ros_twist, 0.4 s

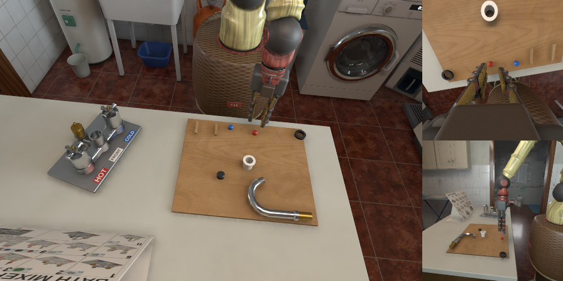R 401 56 93, -1 -1 -100, -18 -98 1, 28. Camera 952 -96 686, -60 1 -80, -5 100 5

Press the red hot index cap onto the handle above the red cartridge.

twist: {linear: {x: -0.001, y: 0.013, z: -0.033}, angular: {x: -0.01, y: 0.00, z: -0.01}}
gripper: {position: 0.028}
